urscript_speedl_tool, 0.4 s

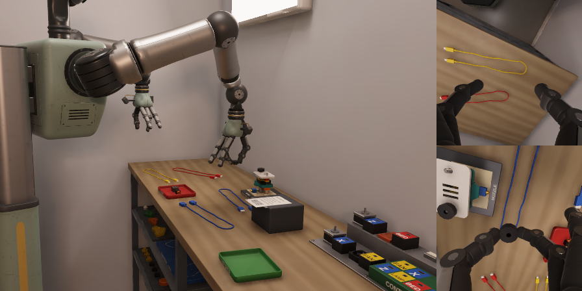R 65 293 1458, 0 100 0, -84 0 -55, 19, tips 0 -20 144, 23 79 145, 0 17 146, -23 89 140. L -324 220 1785, 0 100 0, -65 0 76, 70, tips 0 44 145, 23 -102 129, 0 -43 147, -23 -103 129. Base. Camera 431, 0 16 99, 100 -2 0

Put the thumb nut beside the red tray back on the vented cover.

speedl(in_tool([0.080, -0.067, 0.000, 0.00, 0.00, -1.92]), a=5) # right
rq_move(246) # right
set_thumb([0.000, 0.000, 0.000]) # right
set_index([0.000, 0.000, 0.000]) # right
set_middle([0.000, 0.000, 0.000]) # right
set_ring([0.000, 0.000, 0.000]) # right
speedl(in_tool([0.000, 0.000, 0.000, 0.00, 0.00, 0.00]), a=5) # left
rq_move(113) # left
set_thumb([0.000, 0.000, 0.000]) # left
set_index([0.000, 0.000, 0.000]) # left
set_middle([0.000, 0.000, 0.000]) # left
set_ring([0.000, 0.000, 0.000]) # left
set_base([0.000, 0.000, 0.000])
